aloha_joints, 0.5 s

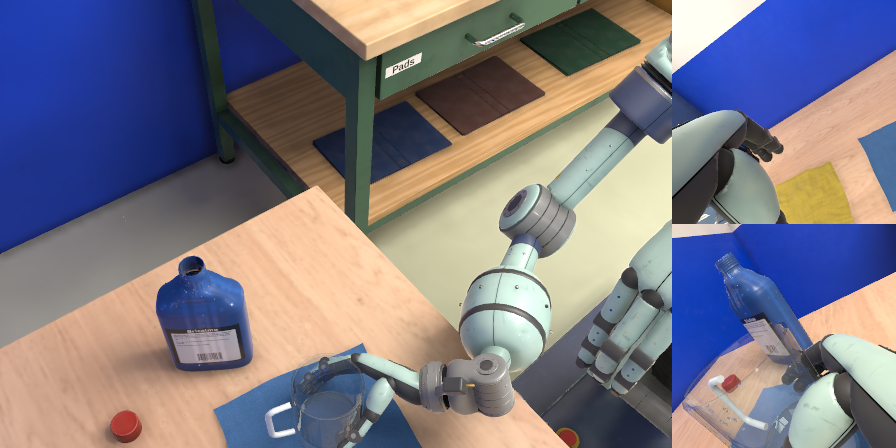R joints 40 12 -38 73 142 83 -27, 733 -267 58, 91 -14 -40, -15 -99 0, 85, tips 15 -5 125, 21 95 125, 4 96 126, -13 96 121. L joints 119 10 -82 72 -100 94 -119, 592 -19 437, 0 0 -100, -100 0 0, 96, tips 15 12 123, 21 -106 124, 4 -106 125, -13 -107 122. Torso joints 178. Camera 998 69 953, -42 -49 -76, -76 65 0
[2.074, 0.173, -1.426, 1.262, -1.754, 1.637, -2.070, 1.00, 0.015, 0.012, 0.123, 0.021, -0.106, 0.124, 0.004, -0.106, 0.125, -0.013, -0.107, 0.122, 0.698, 0.214, -0.661, 1.267, 2.472, 1.442, -0.464, 0.89, 0.015, -0.005, 0.125, 0.021, 0.095, 0.125, 0.004, 0.096, 0.126, -0.013, 0.096, 0.121, 0.178]

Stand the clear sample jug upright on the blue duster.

[2.074, 0.172, -1.426, 1.259, -1.754, 1.636, -2.072, 1.00, 0.015, 0.012, 0.123, 0.021, -0.106, 0.124, 0.004, -0.106, 0.125, -0.013, -0.107, 0.122, 0.693, 0.213, -0.661, 1.257, 2.468, 1.433, -0.454, 0.74, 0.016, 0.029, 0.126, 0.021, 0.074, 0.126, 0.004, 0.085, 0.126, -0.012, 0.091, 0.122, 0.178]
